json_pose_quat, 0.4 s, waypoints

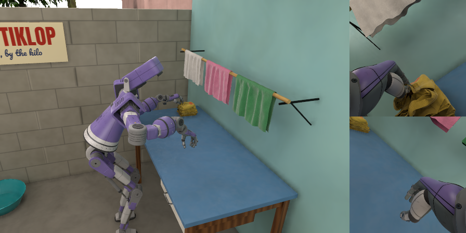R 426 -301 943, 0 0 -100, 94 33 -1, 34, tips 15 23 125, 21 71 126, 4 72 126, -13 72 122. L 584 496 912, 71 7 -71, -70 -7 -71, 0, tips 13 -48 121, 17 -56 125, 4 -54 124, -13 -50 122. Base. Camera 4 -1684 1804, 21 88 -42, 98 -22 3
{"right": {"position": [0.426, -0.301, 0.943], "rotation": [0.001, -0.580, -0.815, 0.003], "gripper": 0.034, "thumb": [0.015, 0.023, 0.125], "index": [0.021, 0.071, 0.126], "middle": [0.004, 0.072, 0.126], "ring": [-0.013, 0.072, 0.122]}, "left": {"position": [0.584, 0.496, 0.912], "rotation": [0.286, -0.686, 0.618, -0.257], "gripper": 0.000, "thumb": [0.013, -0.048, 0.121], "index": [0.017, -0.056, 0.125], "middle": [0.004, -0.054, 0.124], "ring": [-0.013, -0.050, 0.122]}, "base": [0.000, 0.000, 0.000]}

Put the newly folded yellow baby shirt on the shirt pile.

{"left": {"position": [0.574, 0.494, 0.904], "thumb": [0.019, -0.069, 0.110], "index": [0.020, -0.038, 0.118], "middle": [0.005, -0.047, 0.120], "ring": [-0.013, -0.051, 0.122]}}
